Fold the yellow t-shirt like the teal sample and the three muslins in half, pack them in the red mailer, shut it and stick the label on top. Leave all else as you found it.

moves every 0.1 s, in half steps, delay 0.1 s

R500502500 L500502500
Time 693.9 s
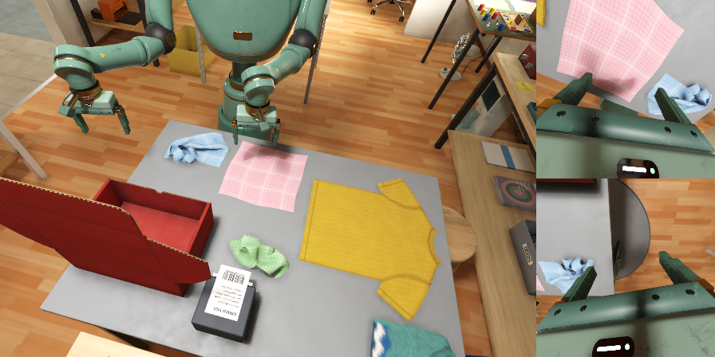C552 R394661412501600500400501498110e426621475 L503669416500600500400500498110e537620479

L509498495
L527490486497502500500
L542484477497504500500
L548482473497504500500
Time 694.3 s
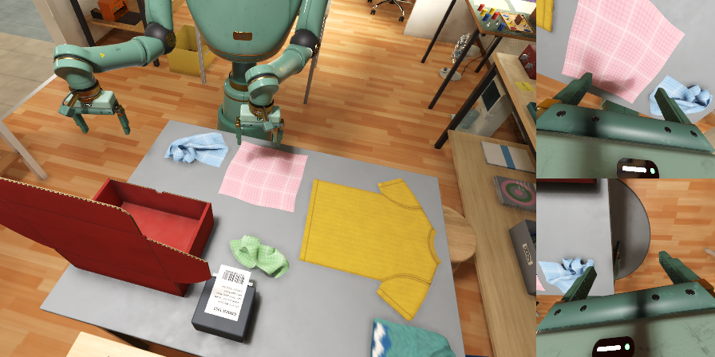C552 R393660412501600500400501498110e426621475 L508666413500600499400500500110e540620478

L553478471497504500500
L559476469497504500500
L565472465494504501500
L569472463494506501500
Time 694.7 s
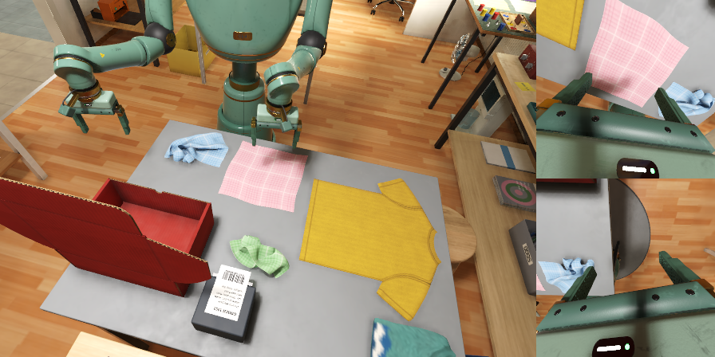C552 R393660412501600500400501498110e426620475 L520660406500600496400500503110e546619475

L574470460494506501500
L577466457496506499500
R500504500 L580466457496506499500e544478469
L581466455494506501500
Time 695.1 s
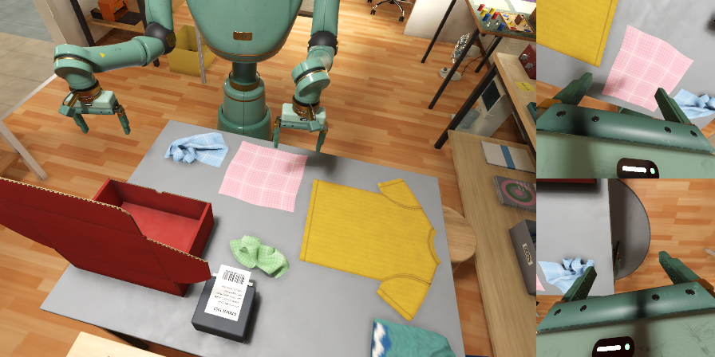C552 R393661412501600500400501498110e426620475 L537653397499600493400500508110e554616469

L584464455494506501500
L584464455494506501500
L585462453494506501500
L584462455494506501500
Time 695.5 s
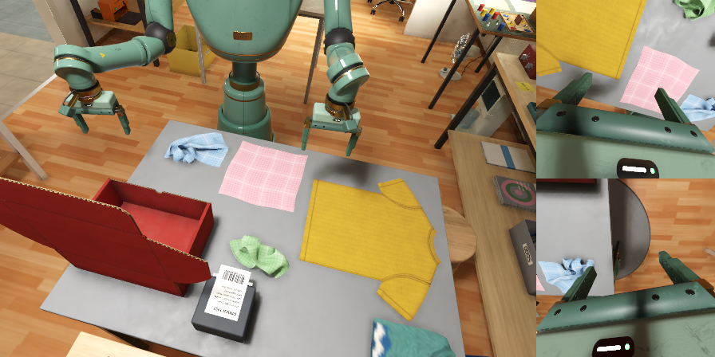C552 R394661412501600500400501498110e426620475 L555645387498599489401499512110e564609462

L582464456493506499500
L580466457493506499500
L577466457494506501500
L573468459494506501500
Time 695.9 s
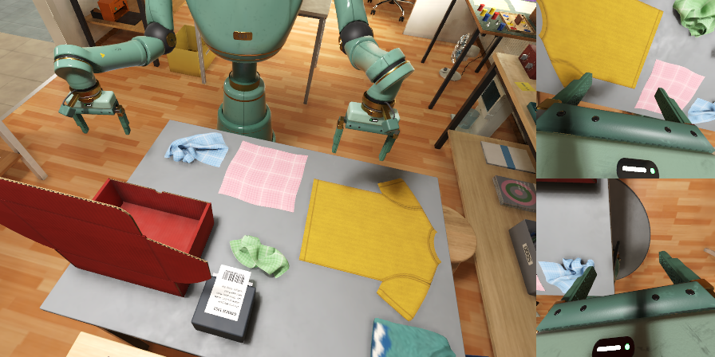C552 R394661412501600500400501498110e426620475 L573636377497599485401499517110e572600456

L570470462494504501500
L566472464494504501500
L561472467494504501500
L553476471496504499500
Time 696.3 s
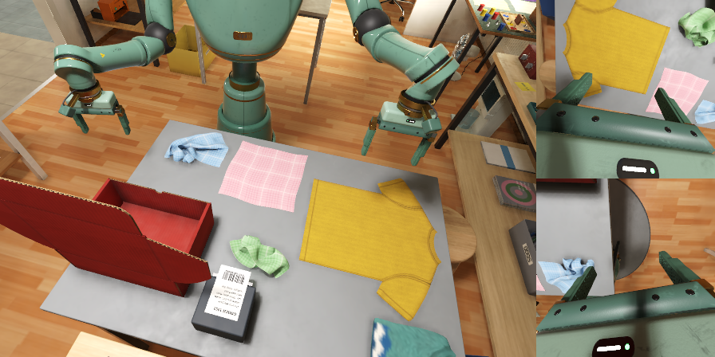C552 R394661412501600500400501498110e426620475 L587630369495598482402499521110e578589449

L547480474496504499500
L543482476496504499500
L530488483
L514496493
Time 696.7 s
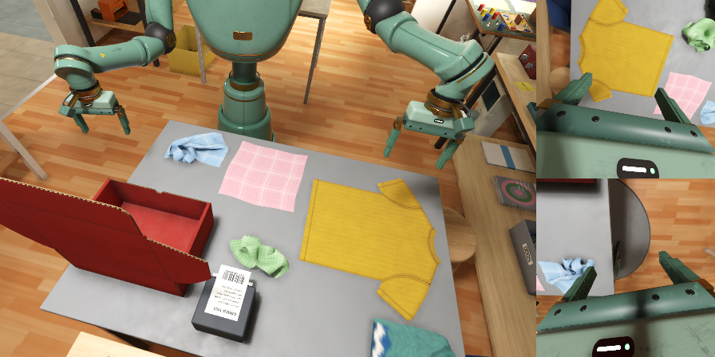C552 R394661412501600500400501498110e426620475 L596626364495598480403499523110e580579445

hold
hold
hold
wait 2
L498504499
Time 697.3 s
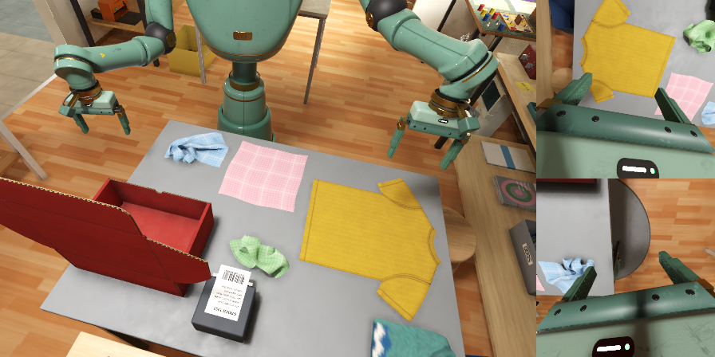C552 R394661412501600500400501498110e426620475 L596626364495598480403500523110e580579445

hold
hold
hold
L499502502
hold
